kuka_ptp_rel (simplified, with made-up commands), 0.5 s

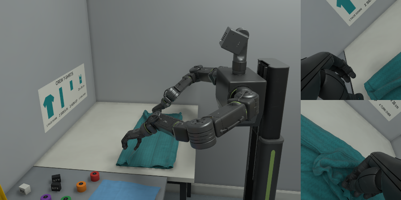R joints 59 74 -81 130 33 -76 89, 442 -303 41, 0 0 -100, 91 -41 0, 0, tips 11 41 104, 18 38 104, 3 43 108, -10 38 102, -23 40 92. L joints 85 49 -100 113 31 -56 76, 573 141 101, 24 -4 -97, -96 16 -25, 30, tips 13 -18 104, 18 -60 106, 3 -61 105, -11 -61 103, -23 -63 92. Torso joints 652. Base. Camera 456 1356 775, 1 -94 -34, -100 -1 -3

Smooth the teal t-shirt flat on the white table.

R: PTP_REL {A1 -0.68, A2 0.59, A3 -0.12, A4 1.77, A5 -0.81, A6 -0.71, A7 1.08}
L: GRIP(29.8)
